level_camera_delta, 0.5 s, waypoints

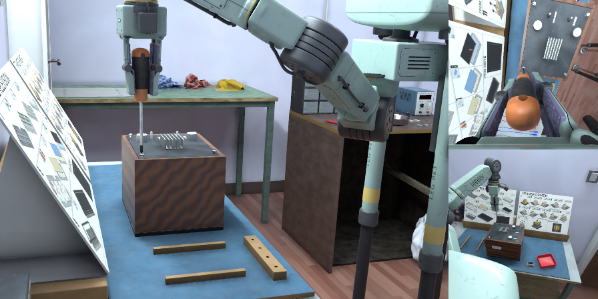R -155 131 1038, 0 100 0, 90 0 43, 29. Base. Camera 441, 1 24 97, 100 -4 0

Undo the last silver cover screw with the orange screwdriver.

R500500501501616499471 B500500500
